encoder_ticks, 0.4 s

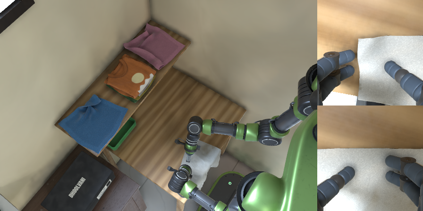R joints -24 3 82 40 -84 90, 415 7 818, 0 0 -100, 35 -93 0, 40, tips 0 -29 145, 12 28 147, -12 28 146. L joints -1 -15 100 40 -79 94, 366 144 817, 1 0 -100, 15 -99 0, 39, tips 0 28 145, 12 -28 146, -12 -28 147. Torso joints 737. Base. Camera 187 497 2493, 29 -34 -90, -81 -58 -4
1773,2080,2986,2505,1089,3068,40,0,-29,145,12,28,147,-12,28,146,2032,1872,3191,2504,1146,3123,39,0,28,145,12,-28,146,-12,-28,147,737,0,0,2048

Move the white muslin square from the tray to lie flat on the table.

1800,2089,2974,2505,1095,3072,41,0,-29,145,12,30,147,-12,28,146,2014,1915,3150,2505,1133,3114,40,0,30,145,12,-29,146,-12,-28,146,737,0,0,2048
